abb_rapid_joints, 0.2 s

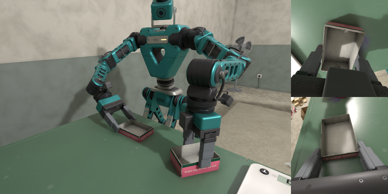R joints 66 -5 -83 43 -59 47 -73, 518 194 23, -6 83 -55, 100 7 0, 76. L joints 57 53 -45 60 65 -94 -34, 515 483 39, 0 0 -100, -54 -84 0, 70. Torso joints 157. Camera 860 639 315, -68 -66 -32, -69 72 -2
T_ROB_R: MoveAbsJ [65.9,-4.5,-83.0,43.2,-58.7,46.8,-72.8], vmax, fine, tool0;
T_ROB_R: g_MoveTo 75.5;
T_ROB_L: MoveAbsJ [57.1,53.0,-45.5,60.5,65.1,-94.5,-33.5], vmax, fine, tool0;
T_ROB_L: g_MoveTo 69.6;
Set_torso [156.9];

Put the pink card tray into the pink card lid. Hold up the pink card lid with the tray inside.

T_ROB_R: MoveAbsJ [67.1,-3.3,-83.5,45.9,-59.1,46.4,-70.5], vmax, fine, tool0;
T_ROB_R: g_MoveTo 72.0;
T_ROB_L: MoveAbsJ [59.0,53.9,-44.8,63.1,65.4,-98.0,-32.1], vmax, fine, tool0;
T_ROB_L: g_MoveTo 66.4;
